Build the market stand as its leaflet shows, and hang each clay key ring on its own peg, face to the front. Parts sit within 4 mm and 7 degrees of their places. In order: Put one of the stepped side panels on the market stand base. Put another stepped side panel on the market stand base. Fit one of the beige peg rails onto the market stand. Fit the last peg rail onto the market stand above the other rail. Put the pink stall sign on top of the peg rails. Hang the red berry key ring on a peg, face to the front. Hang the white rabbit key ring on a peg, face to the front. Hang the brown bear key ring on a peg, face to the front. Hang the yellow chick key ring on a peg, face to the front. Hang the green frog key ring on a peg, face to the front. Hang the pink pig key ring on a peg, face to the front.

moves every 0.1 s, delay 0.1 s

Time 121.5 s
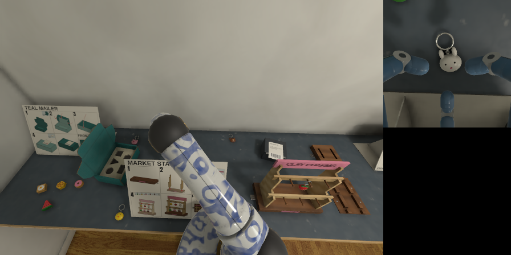C548 R474698369501600502589500454047t500468633i527515633m472516633e486576313 E502548

R502519494493488500500
R502521494494490500500
R502519497497494500500
R500516499499497500500
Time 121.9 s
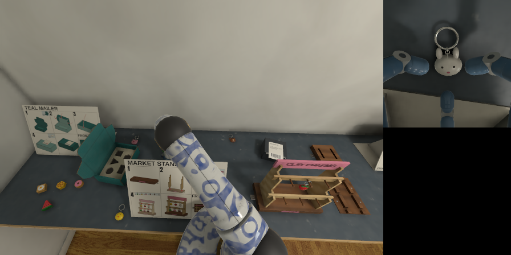C548 R476706366502600491595495471047t500468633i527515633m472516633e487583318 E502548

R500509500
R501503500
hold
hold
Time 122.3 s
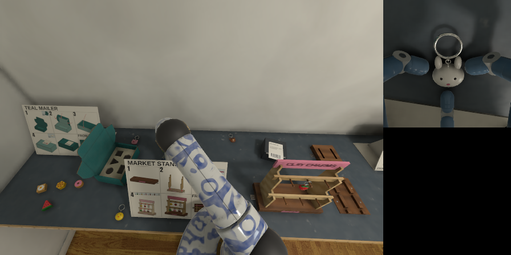C548 R476711366503599490596495473047t500468633i527515633m472516633e487587320 E502548

R501502499t500502500i497498499m502499499
R502504499t500504500i495497499m504498499
R501503499i495498500
Ri496498501m504497500
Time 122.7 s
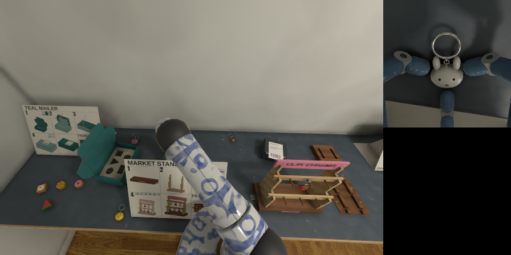C548 R476711366503599490596495473043t500470632i525514632m474516633e487587320 E502548

Rt500505501i497498501m504497500
Ri497498501m504497500
Ri496498500m504498500
Rt500498500i501500500m504498500
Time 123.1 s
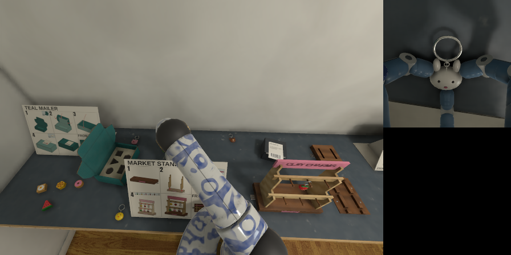C548 R476711366502600490596495473034t500474632i521512632m478513632e487587320 E502548

Rt500499499i499499499m502499499
Rt500501499i497498499m503498498
Ri497499499m502499498
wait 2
R505491501
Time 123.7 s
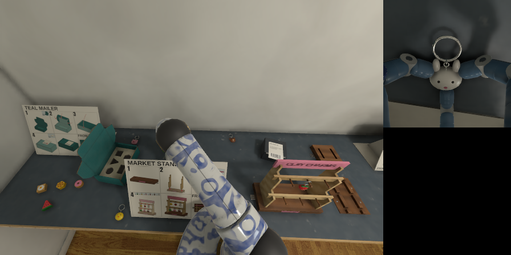C548 R476712365503599490596495473031t500475632i520511631m480511632e487587320 E502548

R512479503501501500500
R523471506503501501500
R532469509504500501500
R538470510505500500500
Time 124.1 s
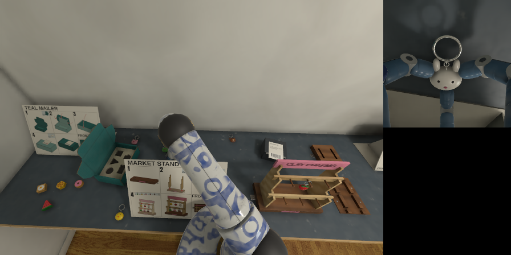C548 R482704367502600493596496472031t500475632i520511632m480511632e491579319 E502548

R541470510505500500500i498498499
R542470510505500500500
R543471510506501500500
R543471507506501500500
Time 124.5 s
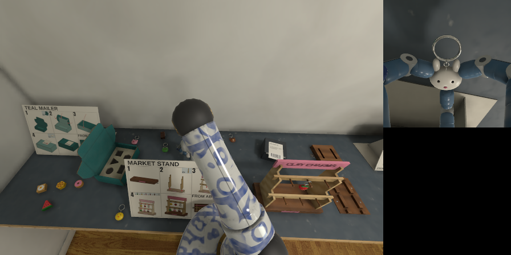C548 R499690372501600501596500472031t500475632i520511632m480511632e501566317 E502548

R543471505506500500500
R543471504506500500500
R543471502506500500500
R543470500506500500500
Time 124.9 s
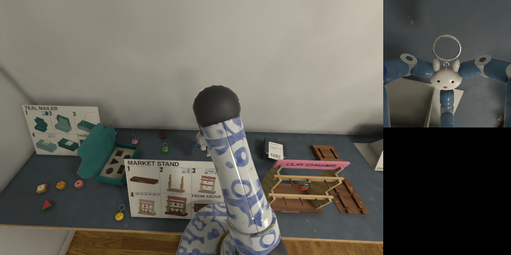C548 R519677375500599511596503471031t500475632i520511632m480511632e513555312 E502548

R543470499506501500500
R543471497506501500500
R543471495506500500500
R543471494506500500500
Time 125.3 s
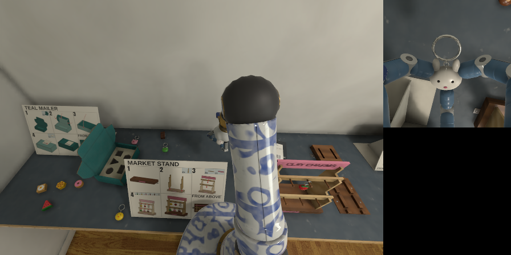C548 R538664374500598521596507471031t500475632i520511632m480511632e526545304 E502548

R543472492506501500500
R543472490507501500500
R543472488507500501500m501498499
R543473486507501501500
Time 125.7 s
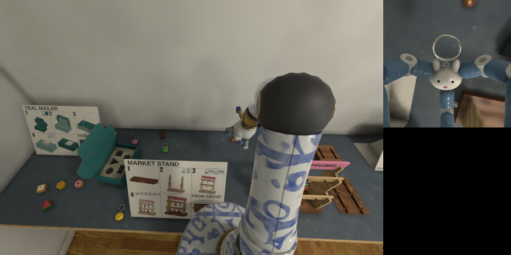C548 R557651371499595531595510472031t500475632i520511632m480511632e536538293 E502548

R542474485507501500500
R541474483507500500500
R542475480507500500500
R542477479508501501500
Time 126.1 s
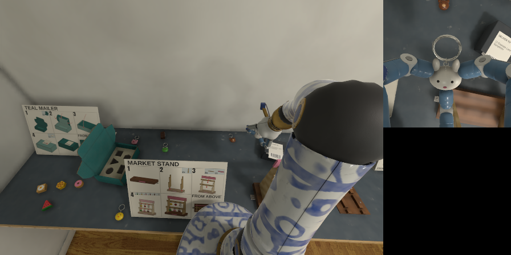C548 R576639364498591542595514473031t500475632i520511632m479511632e543534281 E502548

R541478477508501501500
R541480475508501500500
R541482473509501501500
R540484471509500501500
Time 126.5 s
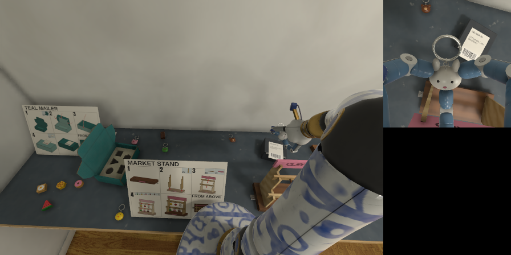C548 R595629354498585553595518473031t500475632i520511632m479511632e546532272 E502548

R540487468510500500500
R539492466510501501500
R537496464511501501500
R535502462511501501500
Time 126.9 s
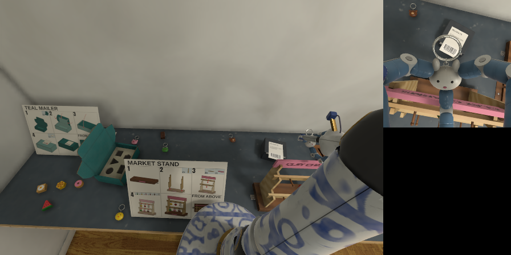C548 R613623340498576565594524476031t500475632i519511632m479511632e551532271 E502548

R533508460512501501500
R529517460512501501500
R524526461512501501500
R517534465512500501500
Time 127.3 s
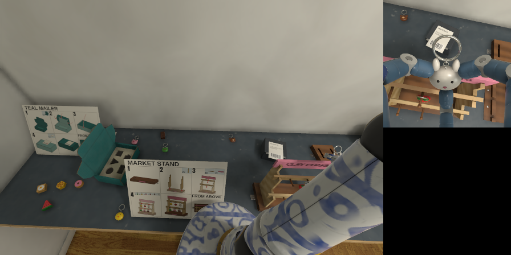C548 R627626322498563578593529479031t500475632i519511632m479511632e564537276 E502548

R512540469512500501500
R507544473511501501500
R503546477509501501500
R500544480508501500500
